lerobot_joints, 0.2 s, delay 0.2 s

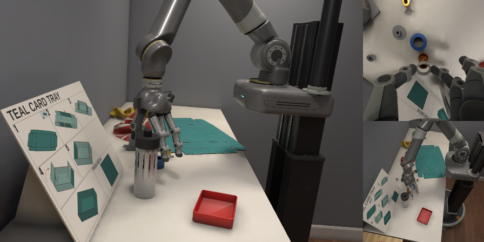R joints -3 38 32 116 -44 42 -90, 476 240 92, -1 0 -100, -73 69 0, 32, tips 0 -29 176, 30 94 176, 0 27 178, -30 95 176. Torso joints 878. Camera 456 1182 405, -8 -97 -24, -100 6 8
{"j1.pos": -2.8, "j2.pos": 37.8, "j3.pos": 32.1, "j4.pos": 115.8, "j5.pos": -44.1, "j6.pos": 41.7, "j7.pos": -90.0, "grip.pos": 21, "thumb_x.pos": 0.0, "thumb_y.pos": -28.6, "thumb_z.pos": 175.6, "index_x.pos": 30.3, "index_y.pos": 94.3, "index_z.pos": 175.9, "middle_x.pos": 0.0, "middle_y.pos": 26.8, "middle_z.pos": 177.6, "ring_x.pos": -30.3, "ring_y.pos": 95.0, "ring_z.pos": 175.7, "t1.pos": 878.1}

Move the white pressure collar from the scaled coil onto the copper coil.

{"j1.pos": -3.2, "j2.pos": 38.4, "j3.pos": 31.4, "j4.pos": 115.9, "j5.pos": -44.7, "j6.pos": 40.4, "j7.pos": -89.1, "grip.pos": 11, "thumb_x.pos": 0.0, "thumb_y.pos": -19.6, "thumb_z.pos": 173.3, "index_x.pos": 30.3, "index_y.pos": 94.4, "index_z.pos": 175.8, "middle_x.pos": 0.0, "middle_y.pos": 12.3, "middle_z.pos": 173.4, "ring_x.pos": -30.3, "ring_y.pos": 95.0, "ring_z.pos": 175.6, "t1.pos": 878.1}
